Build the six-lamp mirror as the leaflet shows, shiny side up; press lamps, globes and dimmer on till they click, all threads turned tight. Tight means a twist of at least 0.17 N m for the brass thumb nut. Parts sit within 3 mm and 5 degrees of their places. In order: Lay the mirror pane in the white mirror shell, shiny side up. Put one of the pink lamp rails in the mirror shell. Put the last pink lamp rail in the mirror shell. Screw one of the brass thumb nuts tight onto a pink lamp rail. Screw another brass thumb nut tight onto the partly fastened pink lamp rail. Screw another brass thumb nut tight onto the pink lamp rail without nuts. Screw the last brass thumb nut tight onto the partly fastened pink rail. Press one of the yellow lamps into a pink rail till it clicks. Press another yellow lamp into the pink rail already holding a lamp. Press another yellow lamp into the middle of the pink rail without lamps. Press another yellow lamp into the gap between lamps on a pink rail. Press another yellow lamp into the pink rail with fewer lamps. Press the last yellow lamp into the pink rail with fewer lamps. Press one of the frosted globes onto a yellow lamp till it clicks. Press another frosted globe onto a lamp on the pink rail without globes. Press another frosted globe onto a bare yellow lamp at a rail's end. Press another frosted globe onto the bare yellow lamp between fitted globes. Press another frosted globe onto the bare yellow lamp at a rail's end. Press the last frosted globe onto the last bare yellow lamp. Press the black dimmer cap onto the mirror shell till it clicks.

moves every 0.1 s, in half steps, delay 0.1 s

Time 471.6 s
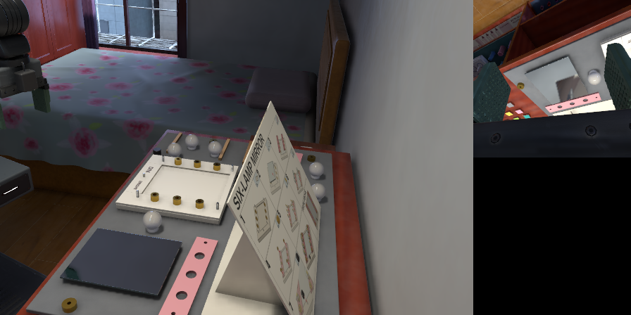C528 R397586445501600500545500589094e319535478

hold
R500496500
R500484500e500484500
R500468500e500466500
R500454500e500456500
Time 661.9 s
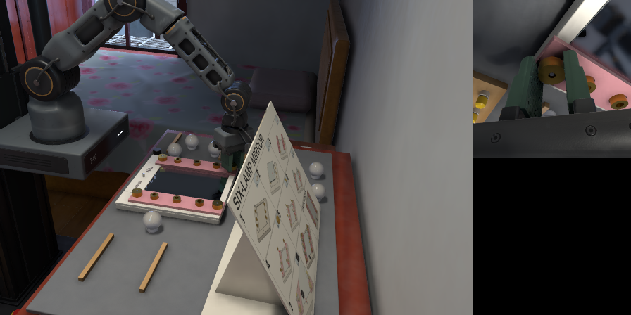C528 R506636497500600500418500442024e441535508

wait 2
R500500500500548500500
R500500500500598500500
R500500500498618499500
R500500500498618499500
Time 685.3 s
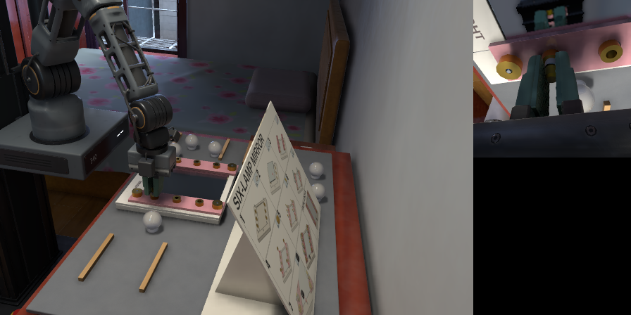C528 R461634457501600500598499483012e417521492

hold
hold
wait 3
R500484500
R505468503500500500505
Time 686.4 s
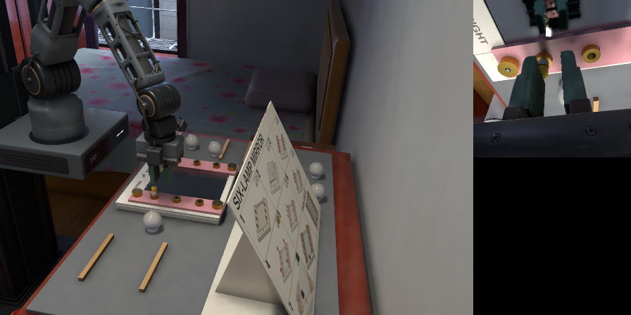C528 R469627464500600500598499483020e418520497

R595500578
R597502579
R594502579500500500500
R594502579
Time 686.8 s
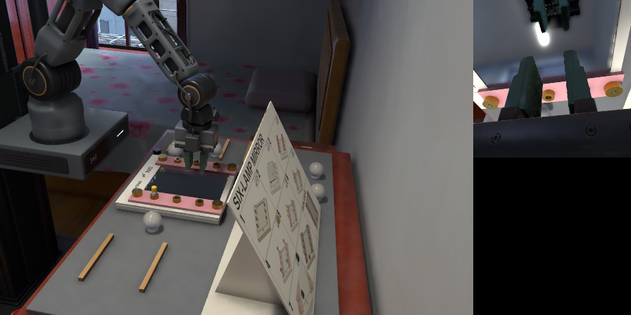C528 R489627480500600500598500483025e429524503

R597502579
R595502578
R595500578
R595502578
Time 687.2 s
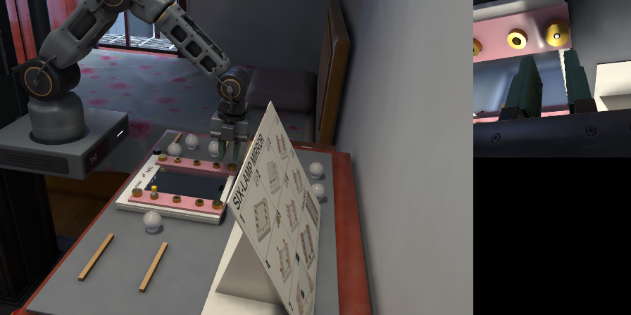C528 R509627497500600500598500483025e440533510

R595504578
R592508576
R570514557
R547520538
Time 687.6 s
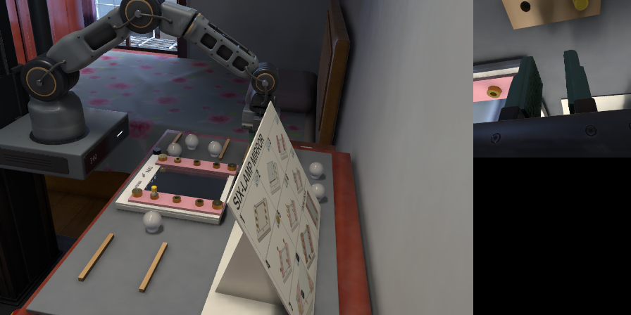C528 R528628513500600500599500483025e451547517

R527518521
R518512513
R509506505
hold
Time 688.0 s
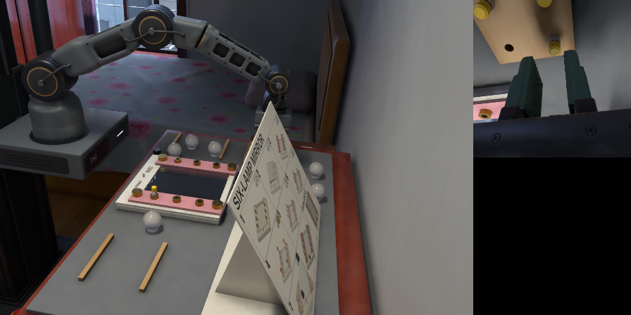C528 R534631518500600500599500483025e454553518

R500500500
hold
R500502500
R501514498
R499528497
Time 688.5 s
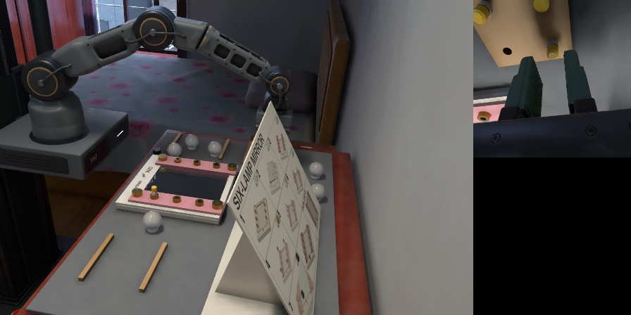C528 R534631518500600500598500483025e454553518

R499534497
R498530499
R500524500
R500516500500500500481
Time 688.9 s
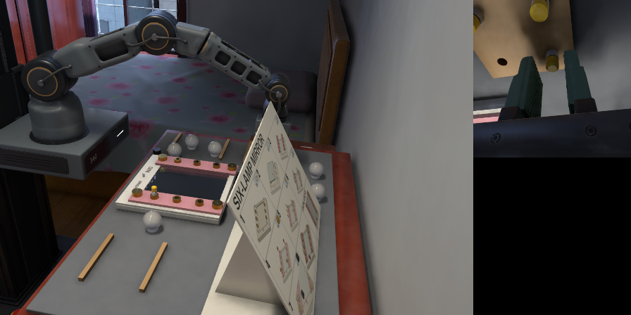C528 R534638518500600500598500483025e456556518

R500508500
hold
hold
hold
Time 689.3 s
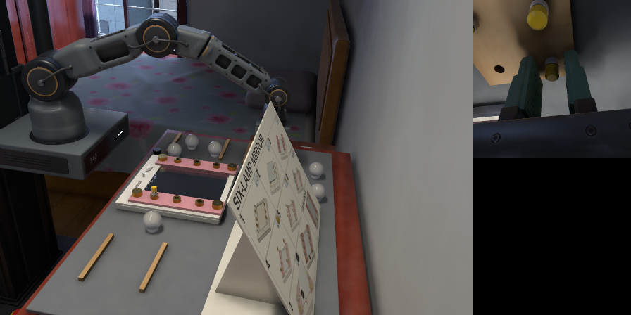C528 R534639518500600500598500483022e456557518

hold
hold
hold
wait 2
R500480500
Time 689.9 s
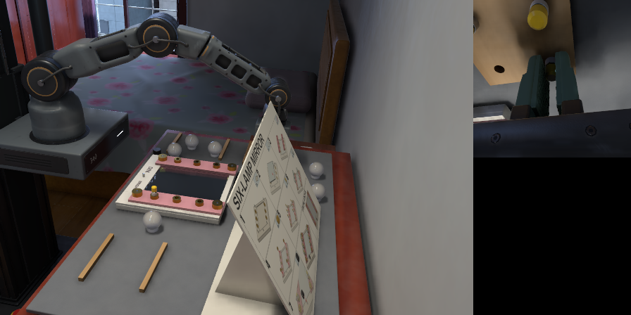C528 R534639518500600500598500483011e456557518

R496460495
R476462466
R455478435
R440484414
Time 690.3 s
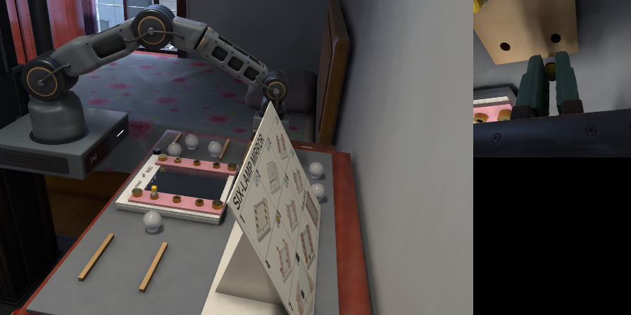C528 R529633511501600500598499483011e452549515

R435482408
R431482406
R432484404
R432484404
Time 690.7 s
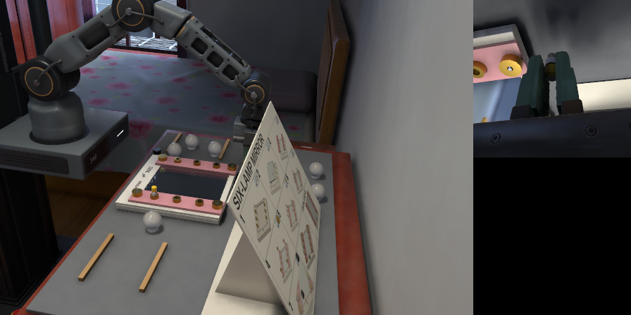C528 R515630491501600500598499483011e443537506

R432484404
R431482406
R433484407
R434484405
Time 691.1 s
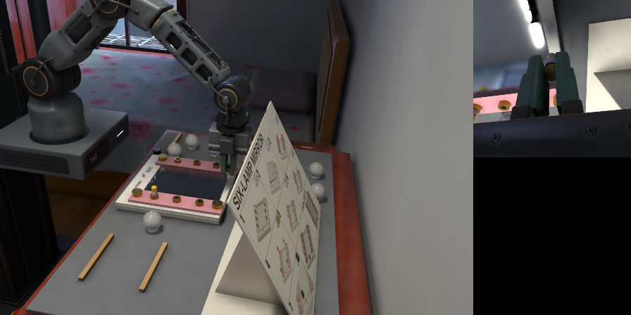C528 R500626471501600500599499483011e434531497

R438486410
R449492426
R463498449
R478502470
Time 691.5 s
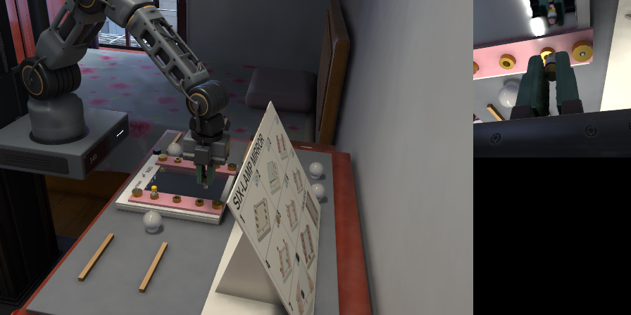C528 R490624455500600500598500483011e429529491

R487502483
hold
R499500497
hold
